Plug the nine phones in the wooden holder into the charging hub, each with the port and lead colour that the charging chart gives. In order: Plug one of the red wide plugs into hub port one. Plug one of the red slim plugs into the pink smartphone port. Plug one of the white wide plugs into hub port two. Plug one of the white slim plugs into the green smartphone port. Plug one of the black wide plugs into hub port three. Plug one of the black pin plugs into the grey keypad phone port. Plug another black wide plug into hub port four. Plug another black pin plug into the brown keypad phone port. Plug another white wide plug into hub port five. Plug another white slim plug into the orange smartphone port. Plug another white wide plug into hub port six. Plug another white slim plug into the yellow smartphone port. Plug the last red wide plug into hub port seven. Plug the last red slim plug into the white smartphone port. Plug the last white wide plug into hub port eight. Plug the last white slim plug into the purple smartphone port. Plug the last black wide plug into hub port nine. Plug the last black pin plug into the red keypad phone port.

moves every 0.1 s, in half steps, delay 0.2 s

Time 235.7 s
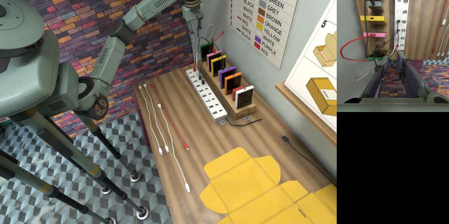C548 R508635485499600503405500469021e426610476

hold
hold
R491504489500484500529
R476506478500462500500
R462510464499440498500
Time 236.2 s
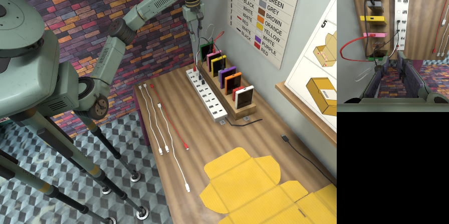C548 R507636484499600503406500465022e425610477

R451512455499424498500
R446514449497414500500
R442514447497408500500
R442514447497408500500
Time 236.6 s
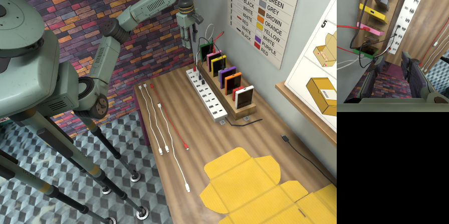C548 R498638476498600502435501424051e414609481

R441514445498408501500
R443514446498410501500
R445514447497410500500
R445514447497410500500e449494501
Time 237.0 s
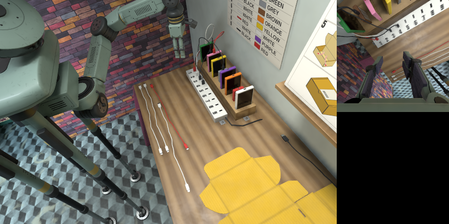C548 R485641465498600501496501400050e401604482

R443514446500410500500e453504506
R445516447500412500500e460514508
R443514446498410501500e464520510
R443514449498410501500e465518509
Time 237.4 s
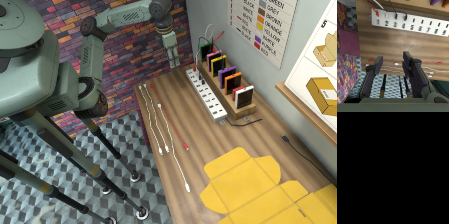C548 R474645454499600500557500418050e391604482

R445514447500410500500e463508503
R445516447500410500500e466508503
R445518447498410501500e473516505
R447530450498412501500e470510502
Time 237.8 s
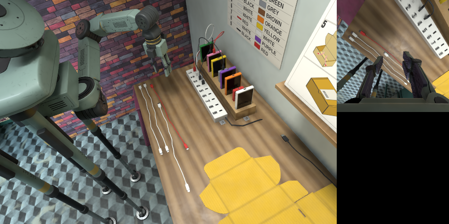C548 R461648443500600500595500470050e383606483

R449552452498418501500e471516503
R463578466498442501500e483532511
R480602480498468501500e496542517
R494612492498486501500e503542516
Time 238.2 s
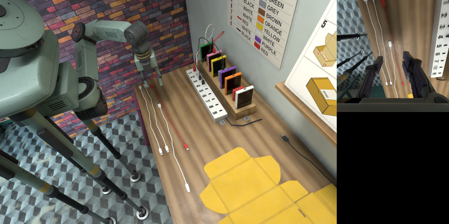C548 R451658434500600500597500524051e378610485

R497608497e504538515
R499590498e505534512
R500564500e505526509
R500532500
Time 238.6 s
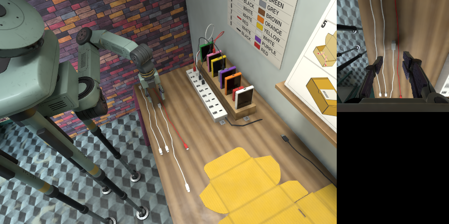C548 R450681432499600499595501530051e379618488

hold
hold
R501500502
hold
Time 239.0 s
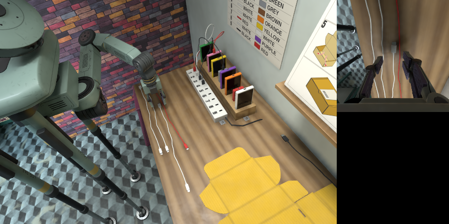C548 R450685432500600499595500530050e379620488

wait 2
R500512503502502499473
R497524505
R497528505500504500500
R498524504
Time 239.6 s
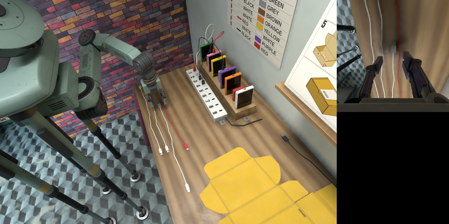C548 R450686433500600500596500529049e379621489

R500514503
R498506501
R500512500
R500520500
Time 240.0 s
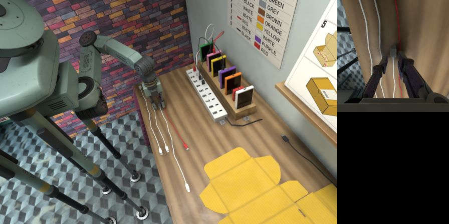C548 R450691434500600500596500528024e379623489

R500516500
hold
R500502500500500500488
hold
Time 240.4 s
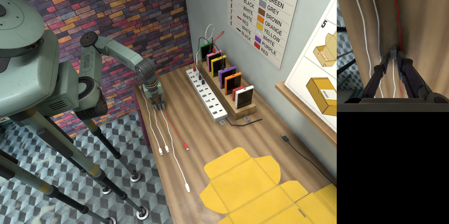C548 R450693434500600500596500528024e379624489

hold
R499502498
hold
hold
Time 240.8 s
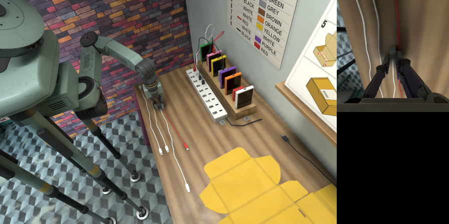C548 R450693434500600500596500528015e379624489

Re503518503
Re505544509
R500502500e508564512
Re509568511
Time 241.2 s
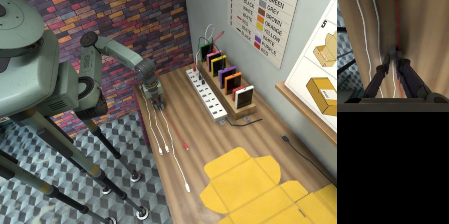C548 R450693434500600500596500528015e379628490

Re512572508
Re512568505
R500482500e508518501
R500454500e500460497
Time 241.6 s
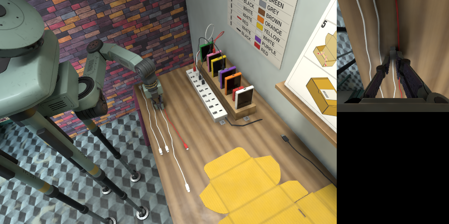C548 R450693434501600500596500528015e381642492

R500414500500502497500e487416490
R499386498499504493500e472402482
R496366498497504487500e459420480
R496362498494506481500e441432474
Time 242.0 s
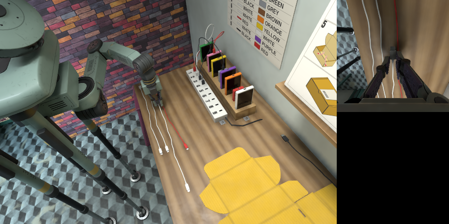C548 R450680434502600500596498527015e379628490

R495360497492508475500e441454474
R495362497492508472500e455478481
R495362497491506471500e468496490
R493362498491506471500e478496493
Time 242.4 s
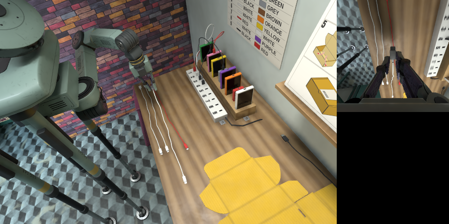C548 R449651433517598496596484523015e368618485

R490358495488504468500e481496493
R490362495486504468500
R490358495483502465500
R488356495480500462500
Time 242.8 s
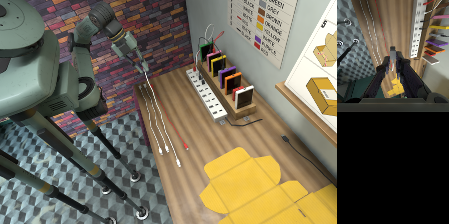C548 R447622432538592489591465522015e363616484

R486356493479498460500e490494495
R488358495479496460500e496490495
R502376477477496470500
R522402452476496481500
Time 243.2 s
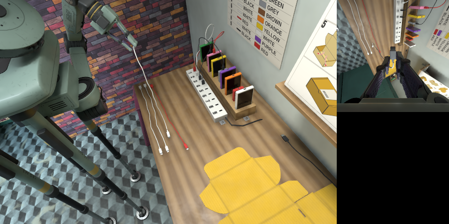C548 R445593431561576477579445528015e361614482

R543444427476500497500e543452492
R560478413478502508500e590460505
R566500407480504514500e627470510
R569504405482504516500e622470501
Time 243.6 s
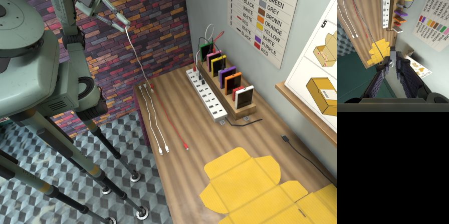C548 R450575419567566467574444538015e371604480

R566504402482506516500e607468490
R565504403482506516500e588466480
R566504405480508514500e584472476
R566504405480508514500e585476473
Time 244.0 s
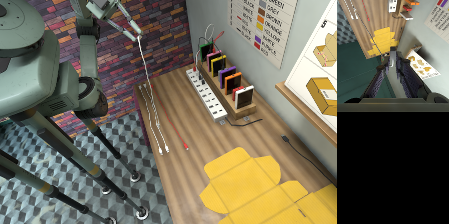C548 R464576399557569456581459541015e394597478

R566504405479508512500e582478470
R567506406481508511500e578480465
R570526419488510513500
R574552439497512515500
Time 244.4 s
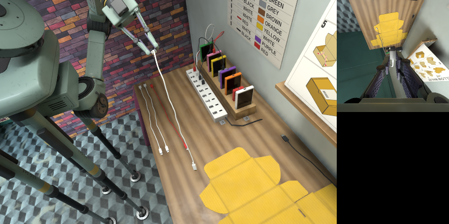C548 R477577378547568444587474541015e412591471

R562582484512510514500e575524483
R544606533527508511500e554538502
R529618568537510510500e526538515
R520618583542510509500e524544519
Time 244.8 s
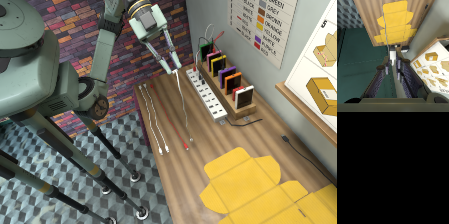C548 R490590369535574442593482533015e426595467

R515618582542516506500e522548520
R513618583539526506500e515548521
R510616583538538507500e510546521
R507616583536550506500e511556522
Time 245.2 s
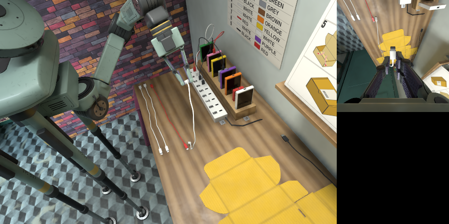C548 R495614385526589462596479518015e430604471

R503616581532564504500e505552522
R500616581529576507500
R498608575526584506500
R497602571524588503500e496536514
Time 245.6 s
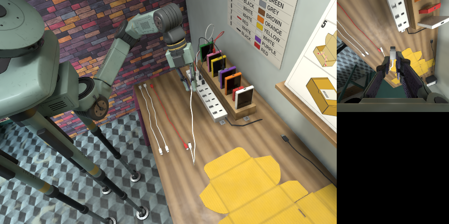C548 R496639402511597478595483475015e432616476

R499598567524588501500e480510514
R497600568523588499500e476508515
R497608555517574496500e483534517
R499616543512556495500e481550521
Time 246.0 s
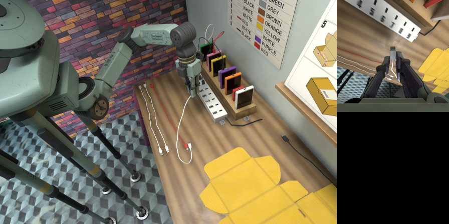C548 R496661417499600492561494421015e430622479

R500598521507532496500e493550514
R499576508e495536510
R500546500e497520505
Re497506503
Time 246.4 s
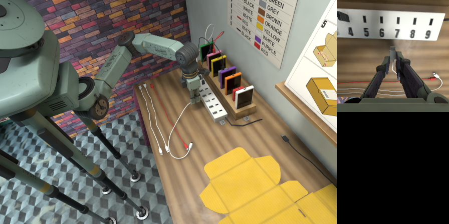C548 R496682424500600500531500405015e428632482

hold
hold
hold
R500500500
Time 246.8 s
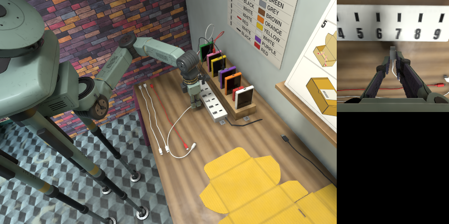C548 R496686424500600500531500405015e427632483

hold
hold
hold
hold
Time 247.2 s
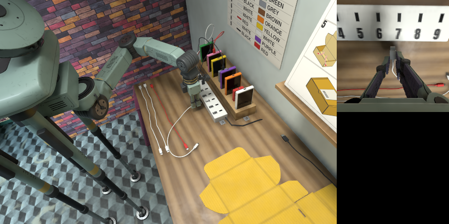C548 R496686424500600500531500405015e427632483

R508504504500502500500
R515508505
R518506506
R517500504
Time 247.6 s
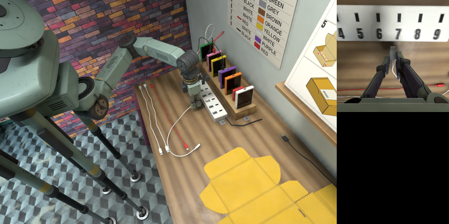C548 R497687425500600500530500405015e428633482

R511490504
R511484504499500498500
R515480505
R518482506
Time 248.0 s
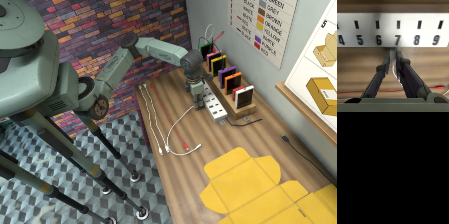C548 R499686425499600500530500404015e430632481

R519484507
R519488507
R522490507
R519494507
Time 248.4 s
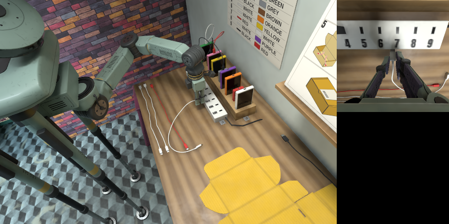C548 R502683426500600499530499405016e431631480

R512498505
R505498503502500499490
R499490498
R493482498
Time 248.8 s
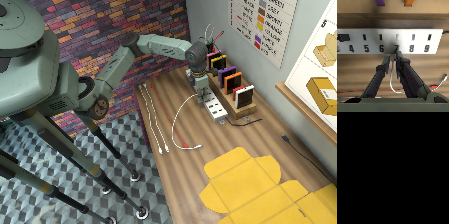C548 R505682427500600499530499405015e432630480

R492478496
R493480498
R497488500
hold
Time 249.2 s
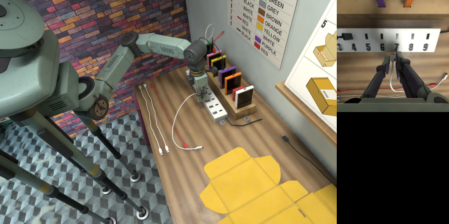C548 R504678427501600500530500404014e431628480

hold
hold
hold
hold
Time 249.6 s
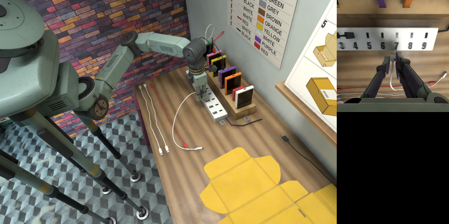C548 R504677427500600500530500405014e431628480

hold
hold
hold
R493476498
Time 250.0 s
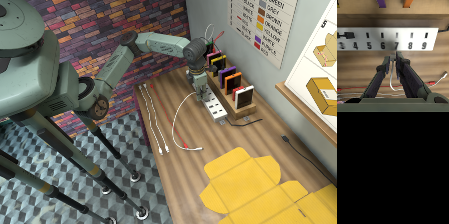C548 R504677427500600500530500405014e431628480

R490454498498506501500
R495452507500532503500e496472495
R507466518498560504500e499472493
R516480525500576506500
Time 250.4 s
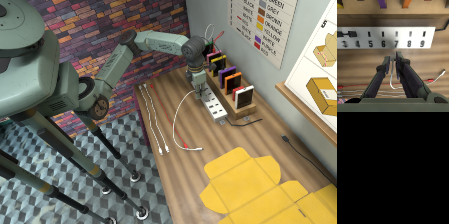C548 R503671427500600500526500403014e431624479

R522492529501582504500e511490491
R525496529501584504500e509482489
R523496530503586503500
R522496529503586503500
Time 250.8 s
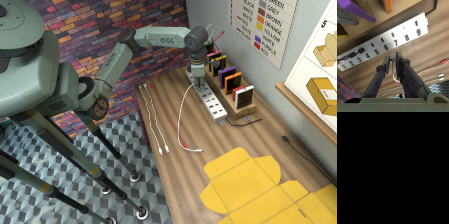C548 R506668432496600501472500404014e432621477

R523498530503586503500e508488491
R523498530504584502500e505480490
R520500530504578502500
R510520536503554500500
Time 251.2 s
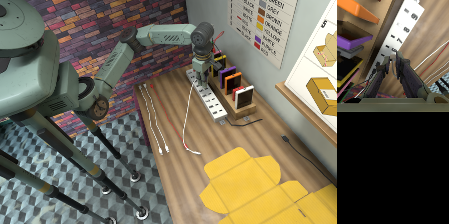C548 R511667438495600505421499439014e434619475

R498542541500530500500
R491546536500512500500
R492538528
R496522517
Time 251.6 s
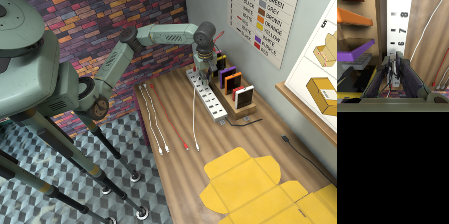C548 R513672446497600507405499469014e432623478

R497510505
hold
hold
hold
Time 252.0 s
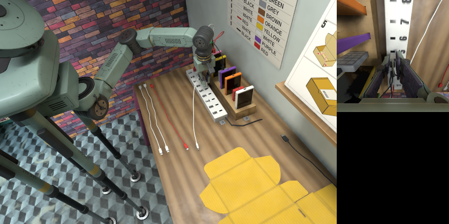C548 R512676449497600508405500469014e431625479

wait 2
R500502500
R502506499
R503510497
R504510499502500499500
R503510500
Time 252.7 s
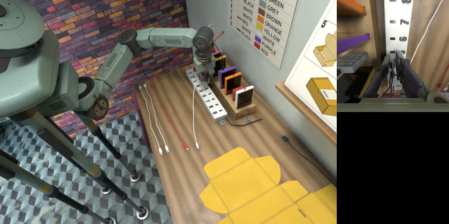C548 R512677449497600507405499469014e431625479

R500510500
R500512500
R500512500
R500512500
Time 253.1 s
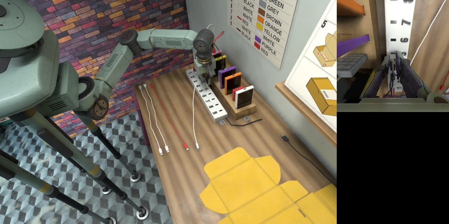C548 R512679448498600508405500469014e431626479

R500516500
R500520500
R501524502
R501524502
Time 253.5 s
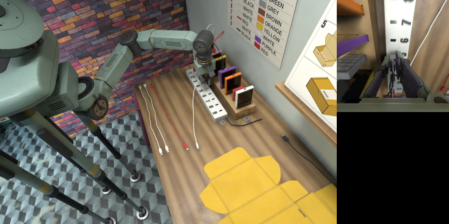C548 R512680448498600508405501469014e431627479

hold
hold
R501504502
R501498502
R501496502
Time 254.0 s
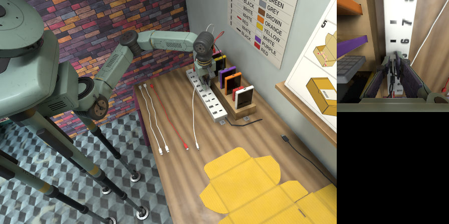C548 R512682448498600508405500469014e431627479

hold
hold
R500500500500500500500
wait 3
R500500500500500500514
hold
hold
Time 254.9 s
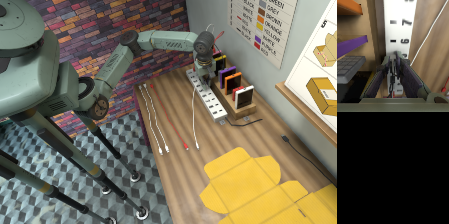C548 R512682448497600508405500469014e431627479

hold
hold
hold
hold
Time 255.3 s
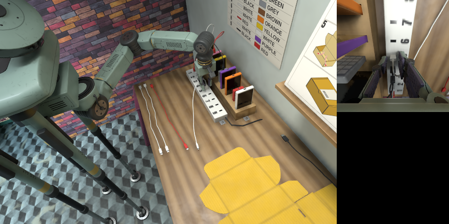C548 R512682448497600508405500469029e431627479

hold
R509488477
R515468453
R519434445499500498500
R516402457496500498500
R509374474492500496500
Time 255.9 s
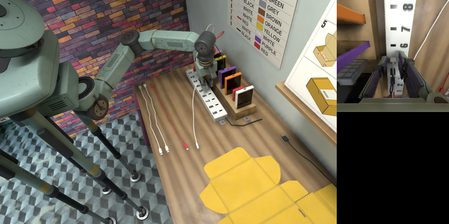C548 R514677442497600508405500469029e436624476

R500368482489500496518
R487398456492500496500
R474436417494500500500
R463482385497502500500
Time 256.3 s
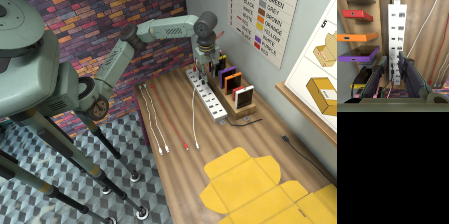C548 R515652436500600502405501469031e437613472

R458514370
R457532369
R456534364
R456534364
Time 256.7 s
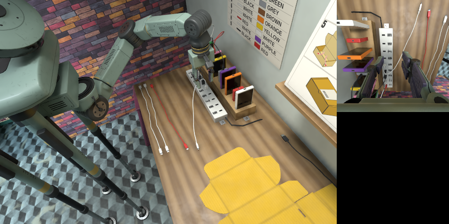C548 R507649412501600500405501470047e440610467

R458536370
R463558382
R471582404
R481604440
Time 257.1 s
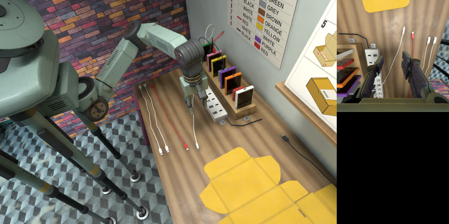C548 R498656385501600501405501470047e450609458

R491614471
R498596494
R499574498
R500538500
